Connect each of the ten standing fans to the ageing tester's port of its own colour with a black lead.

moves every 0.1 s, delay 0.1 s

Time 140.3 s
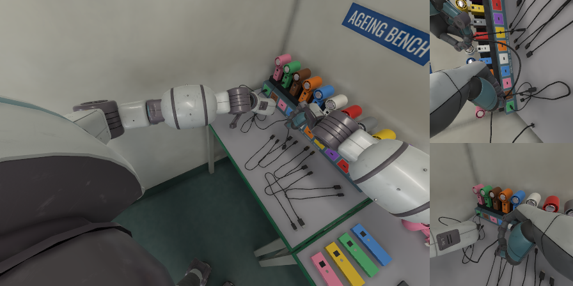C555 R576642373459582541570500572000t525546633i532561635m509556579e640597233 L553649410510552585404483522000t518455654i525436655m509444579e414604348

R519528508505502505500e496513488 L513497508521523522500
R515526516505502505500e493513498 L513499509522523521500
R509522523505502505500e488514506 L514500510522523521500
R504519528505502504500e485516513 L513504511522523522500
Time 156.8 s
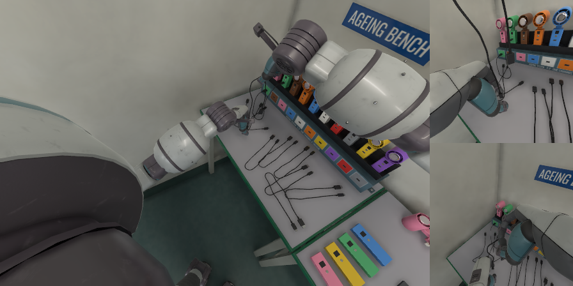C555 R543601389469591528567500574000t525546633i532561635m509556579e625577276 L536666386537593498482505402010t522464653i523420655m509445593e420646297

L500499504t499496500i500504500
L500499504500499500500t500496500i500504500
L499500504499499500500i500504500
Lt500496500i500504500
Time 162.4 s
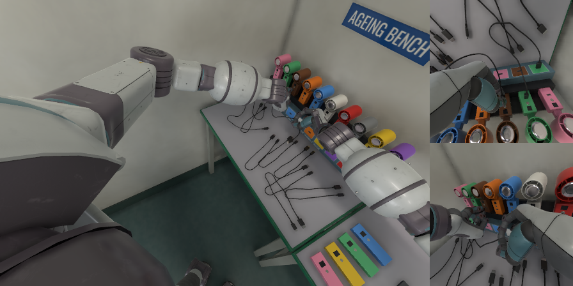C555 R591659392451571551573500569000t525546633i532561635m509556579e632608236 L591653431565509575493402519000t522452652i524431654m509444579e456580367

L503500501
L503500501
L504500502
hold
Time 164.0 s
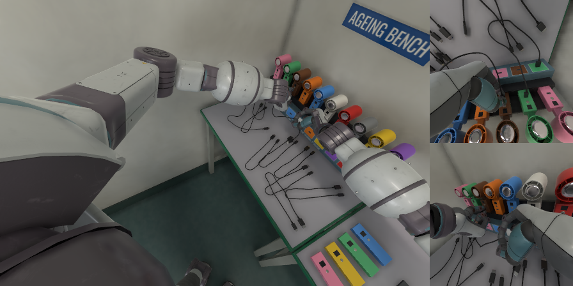C555 R591659392451571551573500569000t525546633i532561635m509556579e632608237 L593653432565508575494402516000t522452652i525431654m509444579e458581368

L505499504498501499500
L505500503505501503500
L506500503502501501500
L506499504495500497500
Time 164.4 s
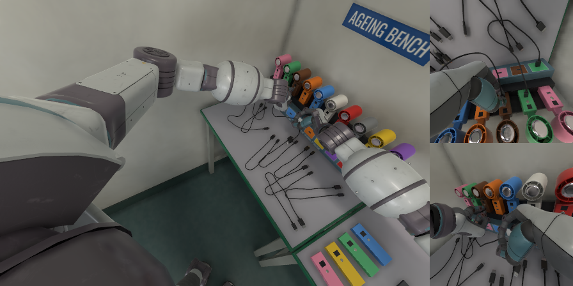C555 R591659392451571551573500569000t525546633i532561635m509556579e632608237 L593653432566509575494402517000t522452652i525431654m509444579e458581368

L505499504498500499500
L506500504506500503500
L506501503505500502500
L506499503499500499500
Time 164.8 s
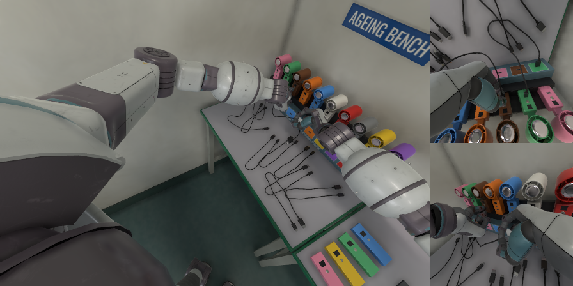C555 R591659392451571551573500569000t525546633i532561635m509556579e632608237 L593653432565508575494401516000t522452652i525431654m509444579e458581367

hold
hold
L506500504500501499500
hold
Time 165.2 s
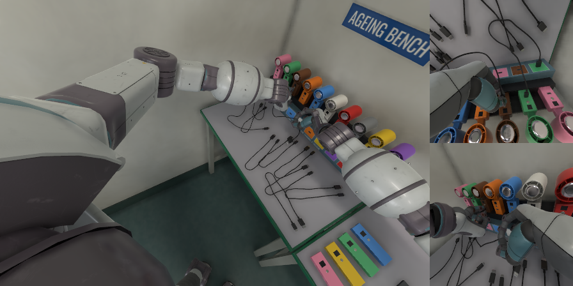C555 R591659392451571551573500569000t525546633i532561635m509556579e632608237 L593653432565509575493402518000t522452652i525431654m509444579e458581368

hold
L506500504503500502500t503476490i504525489
L506500504504500502500t504474489i505527487
L506500504498500499500i504528487
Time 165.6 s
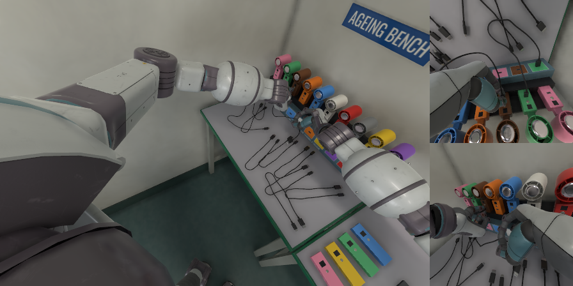C555 R591659392451571551573500569000t525546633i532561635m509556579e632608237 L593653432565508575494401515000t522451652i527431654m509444579e459581367

L506499505493500496500
L506499505498501499500t504474489
L506500504506501503500
L507500504502501501500
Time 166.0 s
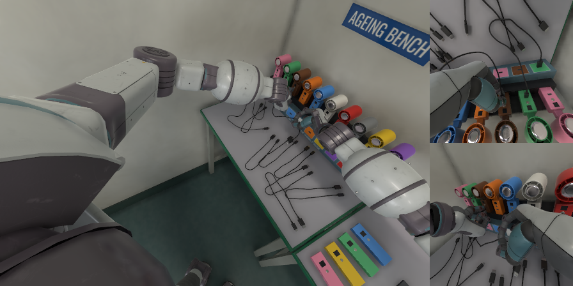C555 R591659392451571551573500569000t525546633i532561635m509556579e632608237 L593653432565509575494402517000t522451652i525431654m509444579e459581368

L507499505495500497500
L506498505498500499500t503473488
L506500505505500503500
L507500505502501501500
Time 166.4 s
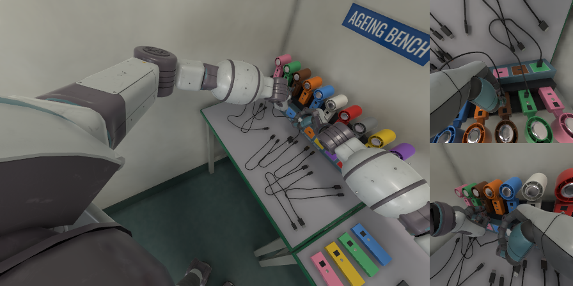C555 R591659392451571551573500569000t525546633i532561635m509556579e632608237 L593653432565509575494402517000t522451652i525431654m509444579e459581368

L507499505495500497500
L506499505499500498500
L507500505506500502500
L507500505502501501500
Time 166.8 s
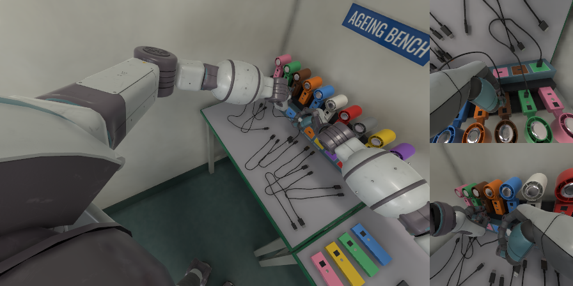C555 R591659392451571551573500569000t525546633i532561635m509556579e632608237 L593654432565509575493402517000t522451652i525431654m509444579e459581367

L507498505495501497500
L507499506498500499500
L508500505505500503500
L508500505502500501500
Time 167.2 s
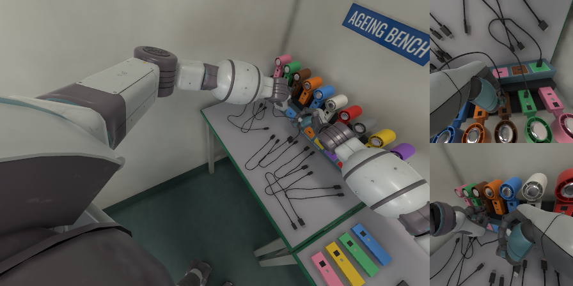C555 R591659392451571551573500569000t525546633i532561635m509556579e633608237 L594653432565509575494402517000t522451652i525430654m509444579e459581368

L508499505495501497500
L508499506499501498500
L508500506506501502500
R501502501500500500500 L508500505502500501500
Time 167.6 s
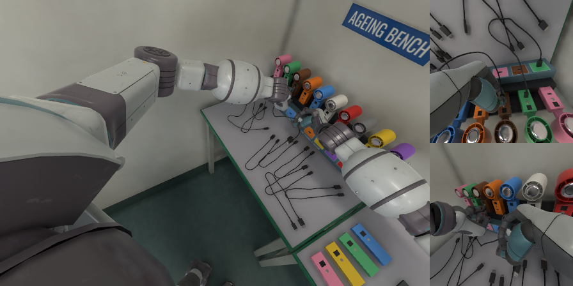C555 R591659392451571551573500569000t525546633i532561635m509556579e633608237 L594654433566508575493402517000t522450651i525430654m509444579e459581368

L508498505494500497500
L508498505495500497500
L508499505501501500500
L508500505504501502500e509498500
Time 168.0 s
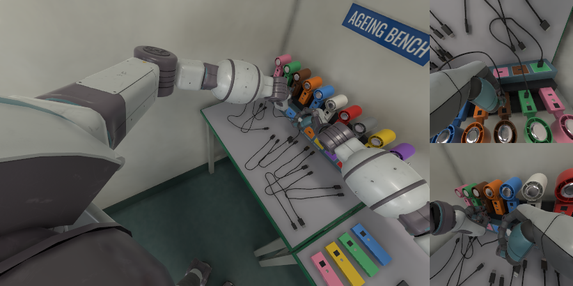C555 R591659392451571552573500569000t525546633i532561635m509556579e632608237 L594653433565510575492402520000t522450651i525430655m509444579e459580368

L508499505e508497501
Re502497501 L508499505501500500500e507497500
hold
hold
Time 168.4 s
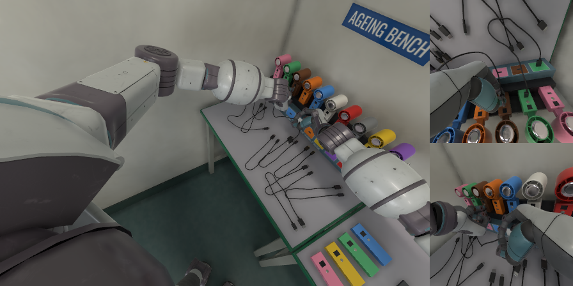C555 R591658392451571552573500569000t525546633i532561635m509556579e633607237 L594653433565509575493402518000t522450651i525430655m509444579e459580368

hold
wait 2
L508500505503500501500t504473488i506531485
L508500505505500502500t504471487i506532484
L507499505499501499500
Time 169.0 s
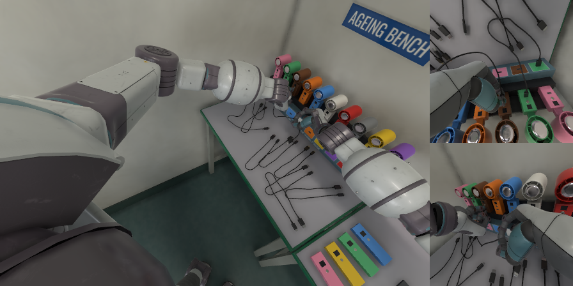C555 R591659392451571552573500569000t525546633i532561635m509556579e633607237 L594653433565508575494402516000t522450651i524430654m509444579e460580368

L507498505492501496500
L506499506498500499500
L506500504506500503500
L505500504502500501500
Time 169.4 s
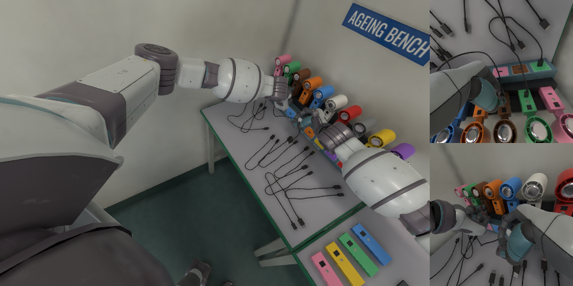C555 R591659392451571552573500569000t525546633i532561635m509556579e633607237 L594653433565509575493402518000t522450651i525430654m509444579e460580368

L505499504494500496500
L505499504498500499500
L505500504507501503500
L505500504503501501500
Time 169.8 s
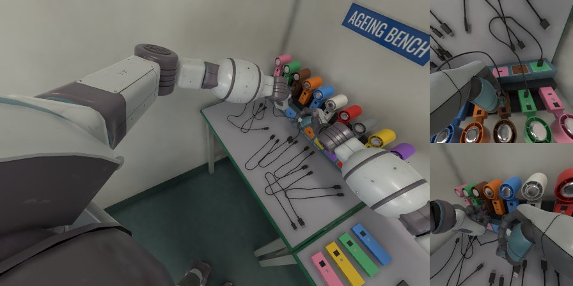C555 R591659392451571551573500569000t525546633i532561635m509556579e633607237 L594653433565510575493402519000t521450651i525430654m509444579e460580368

L505499504494500496500
L504499504498500499500
L504500504506500503500
L505500503502500501500
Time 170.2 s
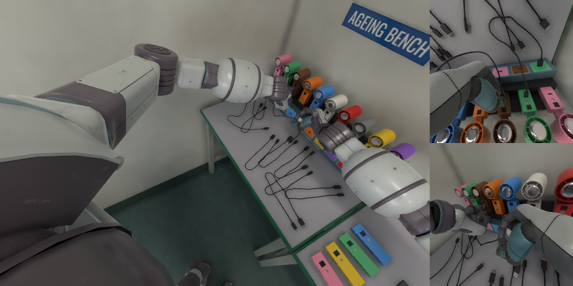C555 R591659392451571552573500569000t525546633i532561635m509556579e633607237 L594653433566509575493402519000t521450651i525431654m509444579e460580368

L505499504494500496500
L504499504495500497500
L504499504502500501500
hold
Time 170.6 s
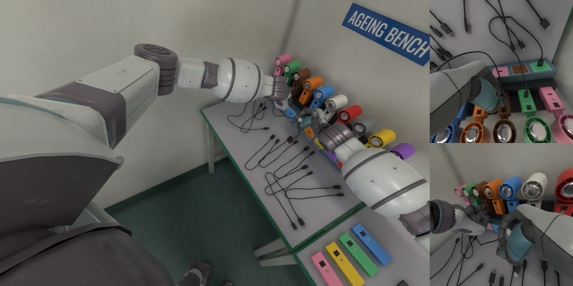C555 R591659392451571552573500569000t525546633i532561635m509556579e633607237 L594653433566510575491403521000t521450651i525430654m509444579e459579368

hold
L504499504501500500500
hold
hold
